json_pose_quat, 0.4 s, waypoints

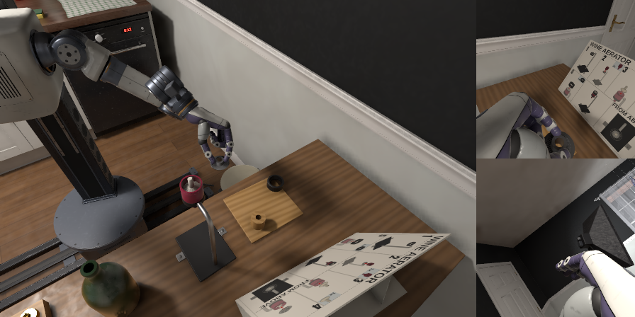R 469 91 612, 35 94 5, 84 -33 43, 96, tips 15 -12 123, 21 106 124, 4 106 125, -13 107 122, -28 104 102. L 508 560 268, 67 -5 -74, -6 -100 1, 8, tips 15 -30 124, 15 -63 125, 6 -44 67, -10 -42 60, -21 -40 54. Camera 962 463 780, -64 21 -74, 29 96 2
{"right": {"position": [0.469, 0.091, 0.612], "rotation": [0.271, -0.465, -0.510, -0.671], "gripper": 0.096, "thumb": [0.015, -0.012, 0.123], "index": [0.021, 0.106, 0.124], "middle": [0.004, 0.106, 0.125], "ring": [-0.013, 0.107, 0.122], "little": [-0.028, 0.104, 0.102]}, "left": {"position": [0.508, 0.560, 0.268], "rotation": [0.014, 0.933, -0.028, 0.359], "gripper": 0.008, "thumb": [0.015, -0.030, 0.124], "index": [0.015, -0.063, 0.125], "middle": [0.006, -0.044, 0.067], "ring": [-0.010, -0.042, 0.060], "little": [-0.021, -0.040, 0.054]}}

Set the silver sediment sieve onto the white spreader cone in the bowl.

{"right": {"position": [0.469, 0.090, 0.611], "rotation": [0.270, -0.466, -0.510, -0.671]}, "left": {"position": [0.545, 0.523, 0.352], "rotation": [0.026, 0.931, -0.056, 0.361], "gripper": 0.000, "thumb": [0.016, -0.035, 0.123], "index": [0.016, -0.059, 0.124], "middle": [0.006, -0.043, 0.067], "ring": [-0.010, -0.041, 0.060]}}
